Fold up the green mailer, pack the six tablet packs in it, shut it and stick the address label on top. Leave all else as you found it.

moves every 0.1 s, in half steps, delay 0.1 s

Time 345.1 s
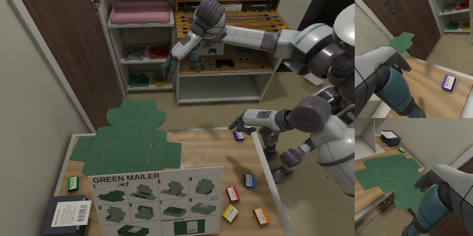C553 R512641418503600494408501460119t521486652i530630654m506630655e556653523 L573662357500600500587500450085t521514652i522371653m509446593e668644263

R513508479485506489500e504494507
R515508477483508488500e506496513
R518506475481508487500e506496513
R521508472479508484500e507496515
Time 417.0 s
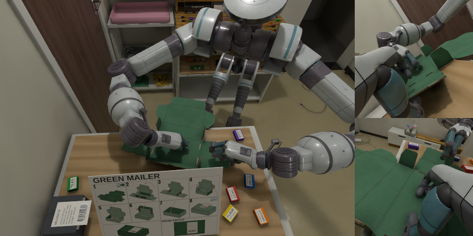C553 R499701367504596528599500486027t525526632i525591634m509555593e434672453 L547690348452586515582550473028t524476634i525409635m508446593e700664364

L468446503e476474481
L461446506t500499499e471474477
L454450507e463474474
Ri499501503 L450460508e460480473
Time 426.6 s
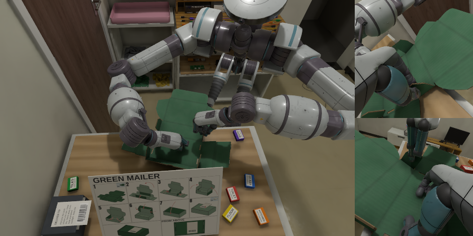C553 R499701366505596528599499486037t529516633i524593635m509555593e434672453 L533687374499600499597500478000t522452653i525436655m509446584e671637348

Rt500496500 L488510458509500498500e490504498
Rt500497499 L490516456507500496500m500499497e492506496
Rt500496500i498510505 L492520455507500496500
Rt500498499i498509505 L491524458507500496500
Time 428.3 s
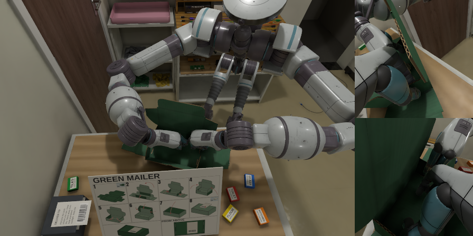C553 R497693365505596529599499486044t529512634i523599640m509555593e433667451 L530693360503599514597501478000t523453653i525436655m509444578e666643347

R470428491508516491500t497510500i502493496
R466456494511528485500t499507499i501495496
R465476495513534481500
R462480498513534481500
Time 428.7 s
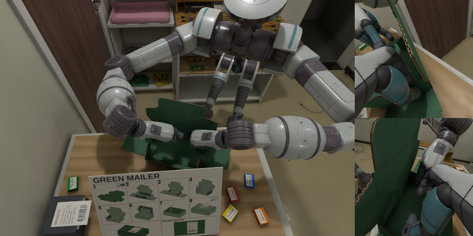C553 R492680364515594532596494473028t526524633i525592635m509555593e431664454 L530692360503599514597501478000t523453653i525436655m509444578e666643347

R463482499513534481500t499500500
R462484501513534481500
R460486502513534481500t499500500
R459486500512534480500e481502552
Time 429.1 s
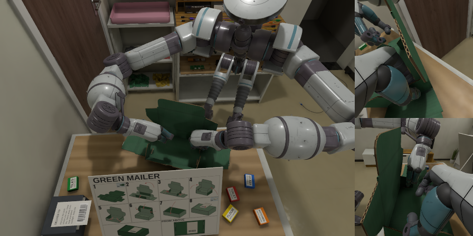C553 R485675364535587534586485450027t525525633i525591635m509555593e428665462 L530692360502599514597501478000t523453653i525436655m509444578e666643347

R467492501510526484500
R483498501505514491500
R497502500
hold
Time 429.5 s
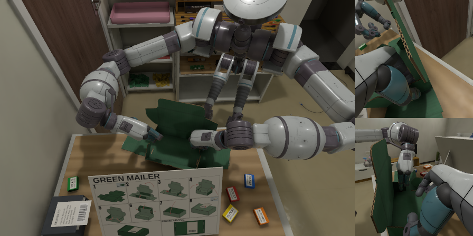C553 R480673365548582533576481437027t524525633i525591635m509555593e426666468 L530692360503599514597501478000t522453653i525436655m509444578e666643347

hold
hold
L499500498500500500500
hold
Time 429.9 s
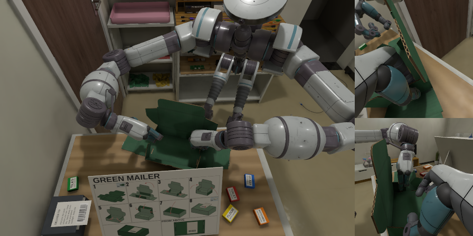C553 R480673365548582533576481437027t524525633i525591635m509555593e426666468 L530692360503599514597501478000t522453653i525436655m509444578e666643347

hold
hold
hold
R486496501505512493500
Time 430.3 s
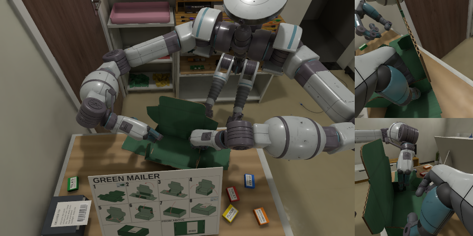C553 R481673365548581533575481437027t524525633i525591635m509555593e426666468 L530692360502599514597501478000t522453653i525436655m509444578e666643347

R473492502508522488500
R461490503511530485500 L500506500t502470487
R464492504512530483500 L500506500
R464490504512532483500
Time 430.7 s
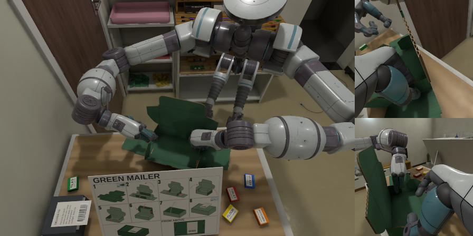C553 R475671365560575529562479424027t524525633i525591635m509555593e424666475 L530692360502599514597501478000t522452653i525436655m509444578e666643347

R463490505513534481500
R458488506513534481500e487496560
R458492506513534481500e488494564
R460496505512534480500e490494563
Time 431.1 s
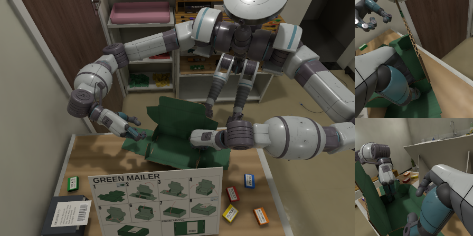C553 R468668366575564519540481410027t524525633i525591635m509555593e421666487 L530692360502599514597501478000t522452653i525436655m509444578e666643347

R461500506512536480500
R464510509513534481500
R468522511513534481500
R476534512513534481500
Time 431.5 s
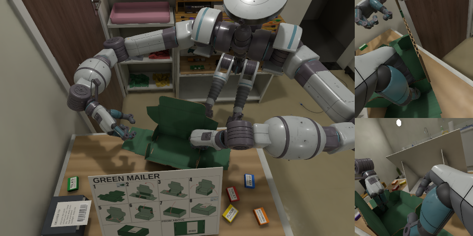C553 R461669367585552506515485402027t524525633i525591635m509555593e420665500 L530692360502599514597501478000t522452653i525436655m509444578e666643347

R483540511510536481500
R490542513510536481500
R495544512513534481500
R495542512513534481500
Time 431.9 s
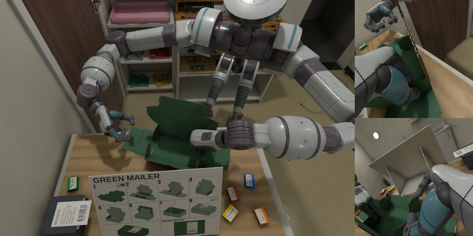C553 R459677369590541488490493401027t524525633i525591635m509555593e420665514 L530692360502599514597501478000t522452653i525436655m509444578e666643347

R495540509512532483500
R496526508508522488500
hold
hold
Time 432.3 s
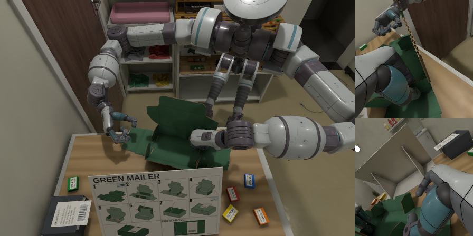C553 R458681370591534476475501403027t524525633i525591635m509555593e421663522 L530692360502599514597501478000t522452653i525436655m509444578e666643347

R500502497
Li505527487
hold
hold
Rt500495506i499509504m499501506
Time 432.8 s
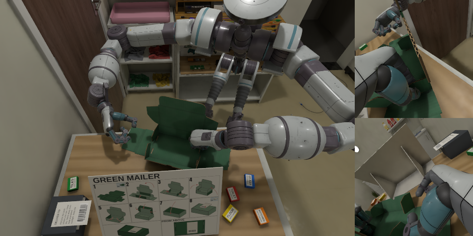C553 R458682370591534476475500403027t524525633i525591635m509555593e421663522 L530692360502599514598501478000t522452653i526436655m509444578e666643347

Rt500477515i500528506m498516528
Rt499456513i503546502m497557546
Rt495443495i505553493m498588534
Rt496454483i505535491m499580510
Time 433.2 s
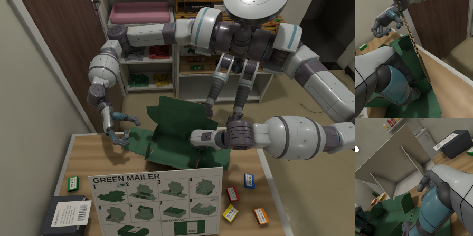C553 R458682370591534476475500403097t524492649i525630641m506589635e421663521 L530692360502599514598501478000t522452653i526436655m509444578e666643347

Rt496475483i503520491
Rt501492492i502508496m500521493
Rt501498496m500511495
hold
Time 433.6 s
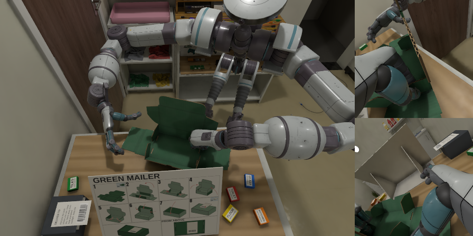C553 R458682370591534476475500403119t521456632i530659630m505656634e421663521 L530692360502599514598501478000t522452653i526436655m509444578e666643347

hold
R525516492e499500496
R548530486500502500500e500506490
R564540481e500514484
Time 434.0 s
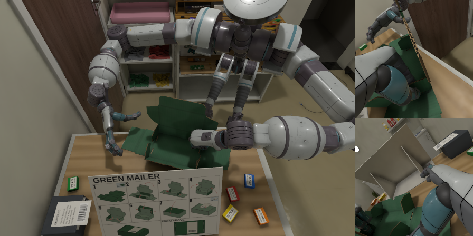C553 R461683369591534476475500403119t520457631i530660630m505660631e421663520 L530692360502599514598501478000t522452653i526436655m509444578e666643347

R563540482t501499499
R563540482
R563536482500502500500
R557530484
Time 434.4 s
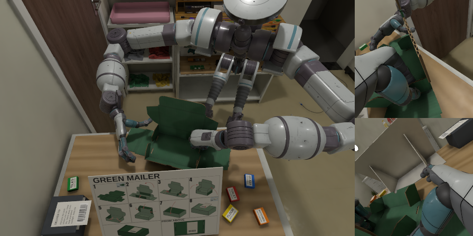C553 R474691365591534476474500403119t521456630i530660630m505660631e421668516 L530692360502599514598501478000t522452653i526436655m509444578e666643347

R549520488t501502502i500498502m500498502
R528508493t501501501i500499501m501500500
R510502500t500505504i500496502m500498501
R500498503t500506504i500496502
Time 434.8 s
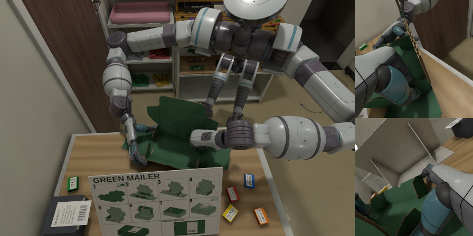C553 R481694363591534475473500404119t521457631i530659632m506659632e421669514 L530692360502599514597501478000t522452653i526436655m509444578e666643347

R501496504t500506504m500498501
R503496503t500506504i500497503m500498502
R503496503t501503502i500499501
Rt501501501
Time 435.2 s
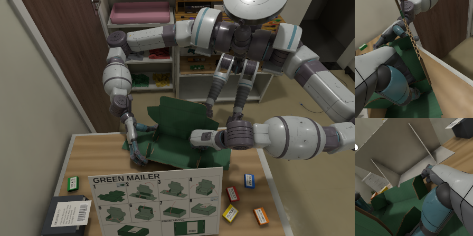C553 R482694364591534475473500404119t520462635i530654634m506657634e421668515 L530692360502599514597501478000t522452653i526436655m509444578e666643347

R504496502t501501501i500500501m500499501
R504496502
R504496505t501502501i500499501m500499501
R502496506t501502502i500498502m500499502
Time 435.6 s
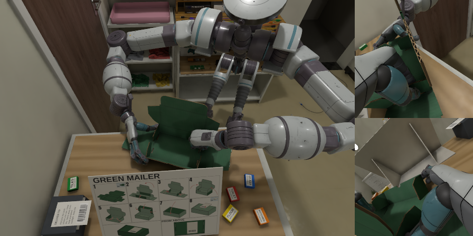C553 R482693365591534475473500404119t520463635i530655635m506656635e421668516 L530692360502599514597501478000t522452653i526436655m509444578e666643347

R499496508
R496496508t501502501i500498501m500499501
R496498508t501502501i500497501m500498501
R498498504t500502502i500497502 Lt504470487
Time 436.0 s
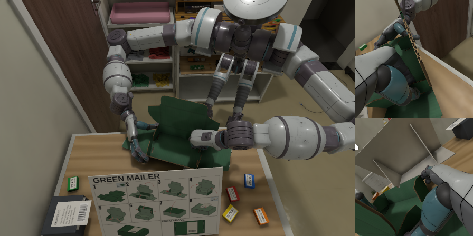C553 R482692366591534475473500404119t521465637i530653636m506655637e421667518 L530692360502599514597501478000t522452653i526436655m509444578e666643347

Rt500502502m500498501
Rt500502502i500498502
Rt500503502i500497502m500498501
Rt500503503
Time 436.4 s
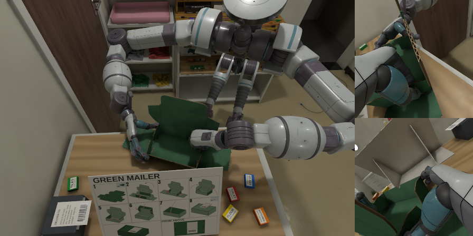C553 R482692367591534475473500404119t521468640i529651638m506653638e421667518 L530692360502599514597501478000t522452653i526436655m509444578e666643347

Rt500504503i500497502m500498501
Ri500496502m500498501
Rt500504502m500498501
Rt500504503i500496502
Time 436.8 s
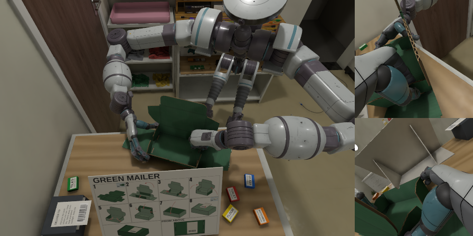C553 R481692367591534475473500404119t521471642i529648640m506650639e421667518 L530692360502599514597501478000t522452653i526436655m509444578e666643347

Rt500504503m500498501
Rt501504502i500496502
Rt501504502i500496502m500498502
Rt501506502i500494503m500497502
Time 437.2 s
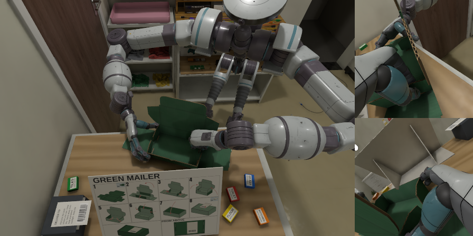C553 R482692367591534475473500404119t521475645i529645641m506648640e421667518 L530692360502599514597501478000t522452653i526436655m509444578e666643347

Rt500507503i500494504m500496503
Rt500508503i500493504m500496503
Rt500508502i500493503m500496502
Rt501509502i500493503m500495502
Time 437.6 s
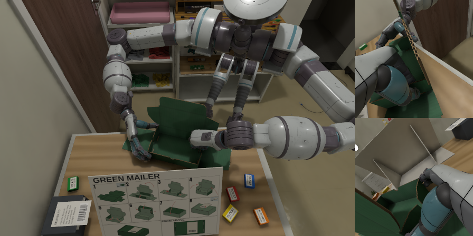C553 R482692367591534475473500404119t521481647i529639645m506644643e421667518 L530692360502599514598501478000t522452653i526436655m509444578e666643347

Rt501509502i500493503m500495502
Rt501509502i500492503m500496502
R498500501t501510503i499491504m500497502
R497500503t500511503i499489504m500496502
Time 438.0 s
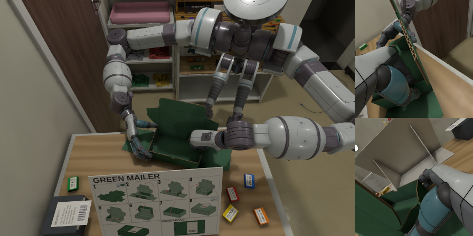C553 R482692367590534474473500404119t521485648i530637646m506639646e421667518 L530692360502599514598501478000t522452653i526436655m509444578e666643347

R495498504t500513504i499488505m500495503
R493498504t500515503i499487505m500494503
R493498504t500516503i499487505m500494503
Rt500518504i499486505m500493503
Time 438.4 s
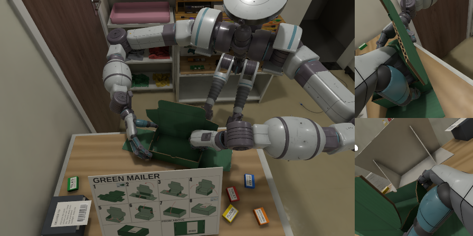C553 R481691367590534474473500404119t521487649i530636648m506637648e421666519 L530693360503599515598501478000t522452653i526436655m509444578e666643347

R498500501t500519504i499485505m500492503
Ri499485505m500492503
Rt501521504i499484505m500491503
hold
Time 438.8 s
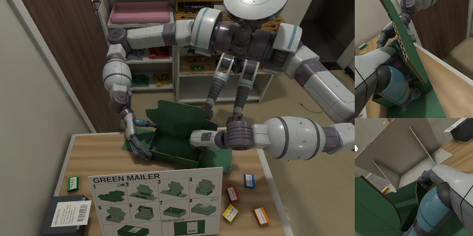C553 R480691367590534474472500404119t521487650i529635650m506636650e421666519 L530693360503599515598501478000t522452653i526436655m509444578e666643347

hold
hold
Lt505470487i505526488
Rt500521503i499485504m500490502
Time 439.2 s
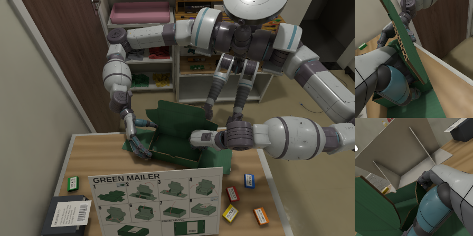C553 R480691367590534474472500404119t522486650i529635650m506636651e421666519 L530693360503599515598501478000t522452653i526436655m509444578e666643347

Rt500518503i499487504m500491502 Lt503481493i503516494
Rt500516503i499488504 Lt500497499i501503499
Rt500514502i499489503m500492502 Lt500501500i501500500
Rt500512502i499490503 Li500500499
